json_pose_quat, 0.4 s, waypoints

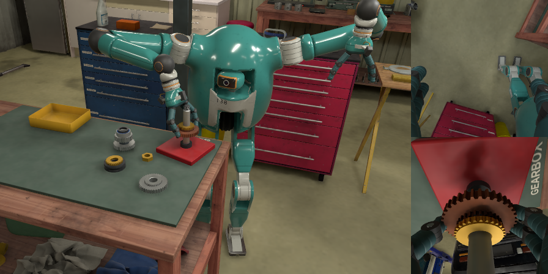R 432 -188 100, 23 34 -91, -83 56 0, 75, tips 0 -47 145, 12 45 147, -12 45 147. L 327 404 279, -1 0 -100, 0 -100 0, 126, tips 0 75 145, 12 -74 147, -12 -74 147. Base. Camera 1593 -148 698, -88 2 -48, 0 100 4
{"right": {"position": [0.432, -0.188, 0.100], "rotation": [0.183, -0.458, 0.864, 0.099], "gripper": 0.075, "thumb": [0.000, -0.047, 0.145], "index": [0.012, 0.045, 0.147], "middle": [-0.012, 0.045, 0.147]}, "left": {"position": [0.327, 0.404, 0.279], "rotation": [0.000, -1.000, 0.000, 0.003], "gripper": 0.126, "thumb": [0.000, 0.075, 0.145], "index": [0.012, -0.074, 0.147], "middle": [-0.012, -0.074, 0.147]}, "base": [0.000, 0.000, 0.000]}

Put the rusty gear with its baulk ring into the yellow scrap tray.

{"right": {"position": [0.432, -0.188, 0.118], "rotation": [0.150, -0.462, 0.871, 0.079], "gripper": 0.060, "thumb": [0.000, -0.007, 0.135], "index": [0.012, 0.011, 0.140], "middle": [-0.012, 0.012, 0.140]}}
